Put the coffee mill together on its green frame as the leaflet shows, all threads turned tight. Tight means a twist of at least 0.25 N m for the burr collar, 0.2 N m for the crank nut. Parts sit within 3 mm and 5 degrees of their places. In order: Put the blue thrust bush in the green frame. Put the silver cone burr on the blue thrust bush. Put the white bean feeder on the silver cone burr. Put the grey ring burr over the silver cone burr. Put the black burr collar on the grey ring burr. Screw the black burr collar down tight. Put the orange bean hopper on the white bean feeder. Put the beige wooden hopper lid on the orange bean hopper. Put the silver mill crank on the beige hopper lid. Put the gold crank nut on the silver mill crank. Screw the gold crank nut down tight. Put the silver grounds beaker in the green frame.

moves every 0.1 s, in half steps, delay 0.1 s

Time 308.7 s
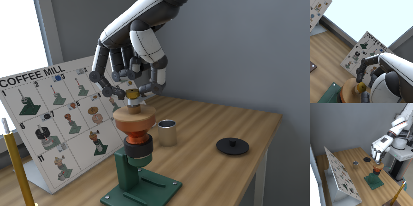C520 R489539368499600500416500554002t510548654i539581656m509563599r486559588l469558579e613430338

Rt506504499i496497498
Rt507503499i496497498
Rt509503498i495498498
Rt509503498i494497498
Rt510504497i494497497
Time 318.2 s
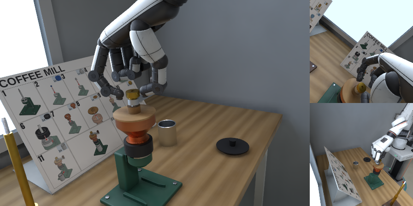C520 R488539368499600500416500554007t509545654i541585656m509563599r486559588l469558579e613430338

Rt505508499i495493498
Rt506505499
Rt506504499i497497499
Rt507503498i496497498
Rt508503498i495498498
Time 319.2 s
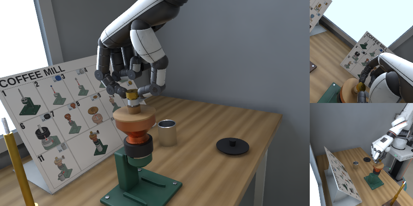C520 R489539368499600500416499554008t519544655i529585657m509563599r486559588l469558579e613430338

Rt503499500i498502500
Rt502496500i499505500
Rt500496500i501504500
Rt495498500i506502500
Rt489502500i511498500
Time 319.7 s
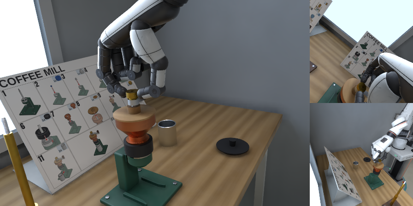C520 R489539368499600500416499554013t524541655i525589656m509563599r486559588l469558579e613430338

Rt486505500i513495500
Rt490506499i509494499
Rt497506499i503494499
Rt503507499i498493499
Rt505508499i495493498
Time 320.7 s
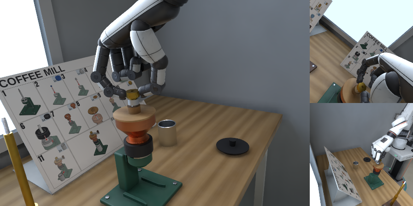C520 R489539368499600500416500554003t512548654i537581656m509563599r486559588l469558579e613430338

Rt510504498i494497498
Rt509505498i494497498
Rt509505498i495496498
hold
Rt504500499i498501499
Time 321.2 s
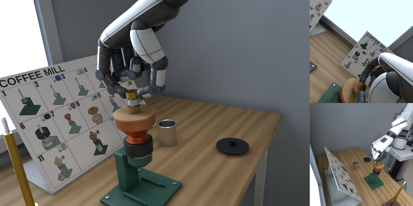C520 R489539368499600500416500554009t521544655i527585657m509563599r486559588l469558579e613430338

Rt502497499i499504499
Rt501496500i500505500
Rt497498500i504503500
Rt491500500i509500500
Rt486504500i512496500
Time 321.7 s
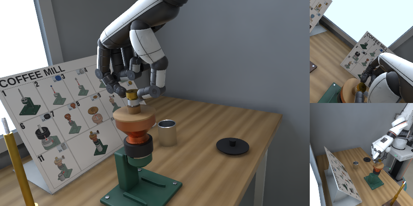C520 R488539368499600500416500554015t524540654i527590656m509563599r486559588l469558579e613430338

Rt487506500i511494500
Rt494506500i506494500
Rt501507499i500493499
Rt505508498i496493498
Rt505506499i495494498
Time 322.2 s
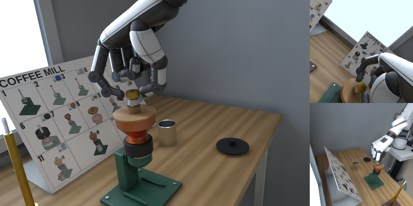C520 R489539368499600500416500554004t509547654i540582656m509563599r486559588l469558579e613430338

Rt505505499
Rt506504498i496497498
Rt507504498i495497498
Rt508503498i494497498
Rt509504498i494497498
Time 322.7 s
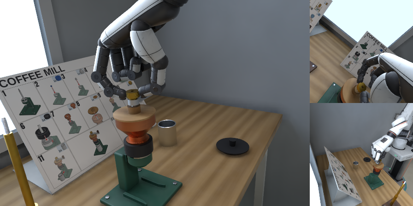C520 R489539368499600500416499554004t513547655i536582657m509563599r486559588l469558579e613430338

Rt510504498i495497498
Rt509505497i495496497
Rt508506497i496496497
Rt504500499i497501499
Rt502498500i499503500
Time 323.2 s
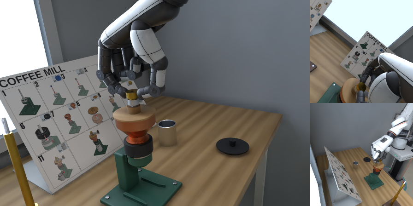C520 R489539368499600500416500554009t523543655i526585656m509563599r486559588l469558579e613430338

Rt501496500i500505500
Rt499497500i502503500
Rt493499500i507501500
Rt488503500i512497500
Rt486506500i512495500
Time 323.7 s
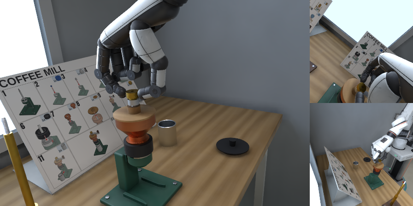C520 R488539368499600500416500554015t522540655i528590656m509563599r486559588l469558579e613430338

Rt491506500i508494500
Rt498506499i502494499
Rt503507498i497493498
Rt505508498i495493498
Rt505506499
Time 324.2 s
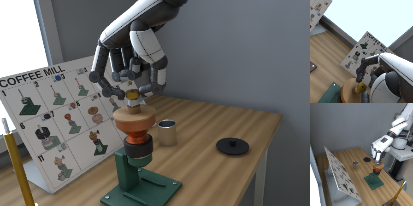C520 R489539368499600500416500554003t510548654i539581656m509563599r486559588l469558579e613430338

Rt506504499
Rt507504499i496497498
Rt508503498i494498498
Rt509503498i494498498
Rt510504498i494497498
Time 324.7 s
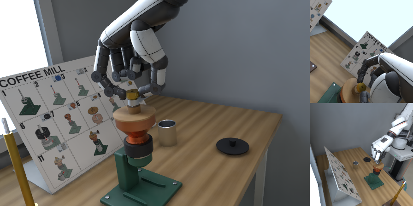C520 R489539368499600500416499554005t513547655i535582657m509563599r486559588l469558579e613430338

Rt509505498i494496498
Rt508505497
Rt507506497i497495497
Rt504499499i499502499
Rt502497499i499505499
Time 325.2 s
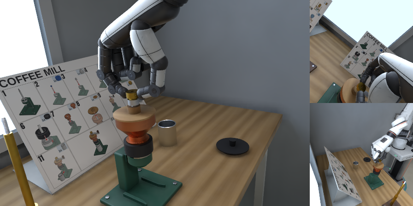C520 R489539368499600500416499554009t523543655i526585657m509563599r486559588l469558579e613430338

Rt500496500i500505500
Rt495498500i504502500
Rt490501500i510499500
Rt486505500i513495500
Rt488506500i511494500
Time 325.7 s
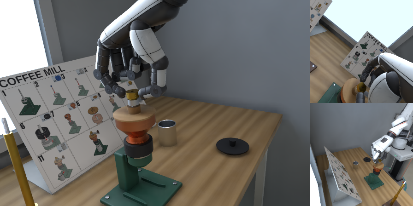C520 R488539368499600500416500554015t519540654i531589656m509563599r486559588l469558579e613430338

Rt495506500i504494500
Rt502507499i499494499
Rt506508499i496493498
Rt506506499i496494498
Ri496496499
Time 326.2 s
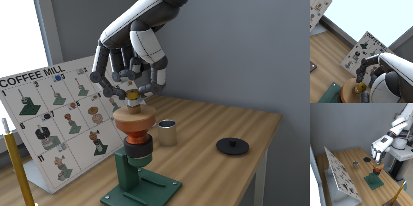C520 R489539368499600500416500554002t510548654i539580656m509563599r486559588l469558579e613430338

Rt506504498i496497498
Rt507503498i495497498
Rt509503498i495498498
Rt510503498i494497498
Rt510504497i494497497
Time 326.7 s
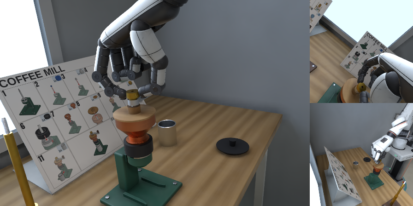C520 R489539368499600500416499553005t514546655i534583657m509563599r486559588l469558579e613430338

Rt509505497i495496497
Rt508506498i496496498
Rt505506498
Rt503502499i499499499
Rt503498499i500504499
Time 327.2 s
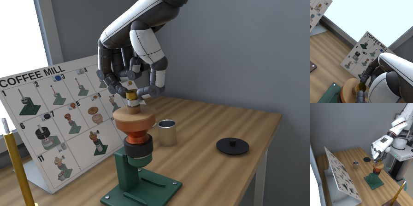C520 R489539368499600500415500553009t522543655i525585657m509563599r486559588l469558579e613430338

Rt502496500i500505500
hold
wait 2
R503500501
Rm500500501
Rt500501500i499502500m500499505r500500503l500499502
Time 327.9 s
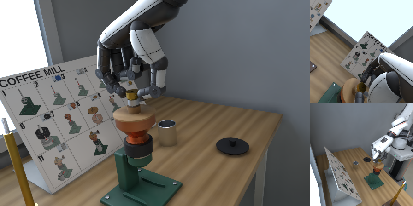C520 R489539368499600500416500554016t524539655i525590657m509563599r486559588l469558579e613430338

Rt500502500m500499506l501498504
Rt500504500i500498500r500498505l501498505
Rt500506500i501495500m500500502
Rt500502500
Rt500499500i500495500
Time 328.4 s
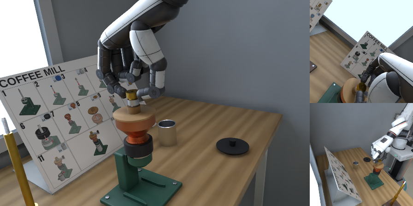C520 R489539368499600500416500554011t524543655i525588657m509561605r486557593l470555585e613430338

Ri500495500
Rt500500499i500499499
Rt500504498i500498498m500500498r500500498l500501498
Rt501506498i501497498m500500495r500500496l501500496
Rr500500496l501501496
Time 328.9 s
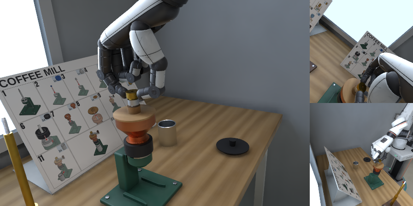C520 R489539368499600500416500554010t524542654i525586656m509562604r486557592l470556584e613430338

Ri501496499m500500495r500500496l501501496
Rt500505499m500500496r500500496l501501496
Rm500500496r500501496
Ri500496498m500500496r500501496l500501497
Rm500500496r500501496l500501497
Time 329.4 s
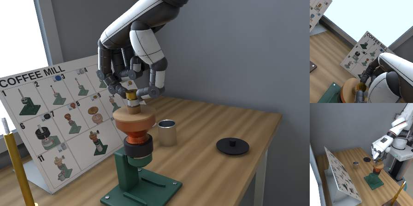C520 R489539368499600500416500554009t524543655i526586657m509562596r486557586l470557578e613430338

Rm500500496r500501496l500501497
Rm500501496r500501497l500501497
hold
Rm500502498r499502498l500501498
hold
hold
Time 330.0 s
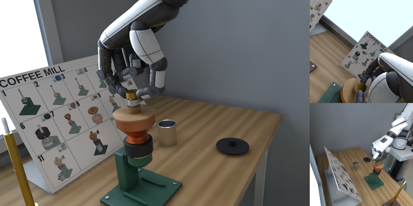C520 R489539368499600500416500554010t524543655i525585657m509564589r486560580l469559572e613430338

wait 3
Rt500503499i500497499m500500501r500500501l500500501
Rt500496500i500504500m500500503r500499503l500499502
Rt499495500i501505500m500499504l501499503
Rt494497500i505503500m500499504r500499503l501499503
Rt489501500i511499500m500500503r500500503
Rt486505500i513495500m500500503r500500503l501500502
Rt489507500i510494500
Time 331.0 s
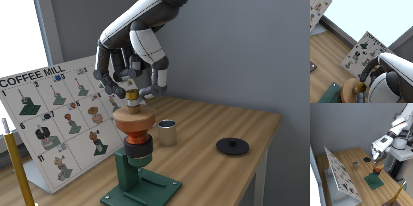C520 R489539368499600500416500554016t518539655i531589657m509563594r486559584l469558576e613430338

Rt496507499i504494499m500500502r500500502l500500502
Rt502507499i498493498
Rt505508499i495492498m500500501
Rt506505500m500500501r500499501
Ri497496499
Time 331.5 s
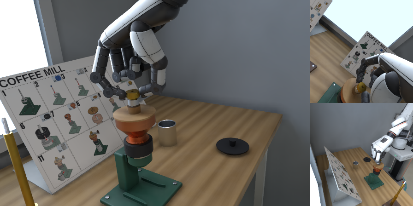C520 R489539368499600500416500554002t509548654i539580656m509563597r486559587l469558578e613430338

Rt506503499i496497498m500500501
Rt508502498i495498498l501500501
Rt509502498i494498498
Rt510502498i494498498r500500501
Rt510503498i494497498
